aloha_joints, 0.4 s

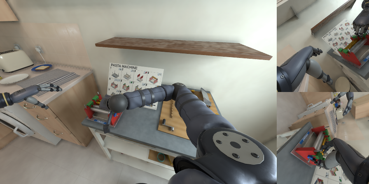R joints 72 40 -77 127 31 -89 32, 515 -120 124, 36 -39 -85, 78 62 5, 29, tips 15 25 124, 24 69 126, 6 68 125, -10 41 62, -22 40 56. L joints 66 26 -34 53 107 -71 -63, 702 140 194, 19 -54 -82, -27 78 -57, 96, tips 15 12 123, 21 -106 124, 4 -106 125, -13 -107 122, -28 -104 102. Torso joints 683. Base. Head -33 39. Camera 122 -47 546, 65 -43 -63, -55 -84 0
[1.153, 0.452, -0.593, 0.916, 1.860, -1.244, -1.108, 1.00, 0.015, 0.012, 0.123, 0.021, -0.106, 0.124, 0.004, -0.106, 0.125, -0.013, -0.107, 0.122, -0.028, -0.104, 0.102, 1.254, 0.701, -1.339, 2.223, 0.543, -1.545, 0.566, 0.30, 0.015, 0.025, 0.124, 0.024, 0.069, 0.126, 0.006, 0.068, 0.125, -0.010, 0.041, 0.062, -0.022, 0.040, 0.056, 0.683, 0.000, 0.000, 0.000, -0.582, 0.677]

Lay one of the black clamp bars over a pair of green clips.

[1.153, 0.452, -0.593, 0.917, 1.860, -1.244, -1.107, 1.00, 0.015, 0.012, 0.123, 0.021, -0.106, 0.124, 0.004, -0.106, 0.125, -0.013, -0.107, 0.122, -0.028, -0.104, 0.102, 1.319, 0.698, -1.313, 2.230, 0.621, -1.576, 0.557, 0.30, 0.015, 0.025, 0.124, 0.024, 0.068, 0.126, 0.006, 0.068, 0.125, -0.010, 0.041, 0.065, -0.021, 0.040, 0.058, 0.682, 0.000, 0.000, 0.000, -0.580, 0.677]
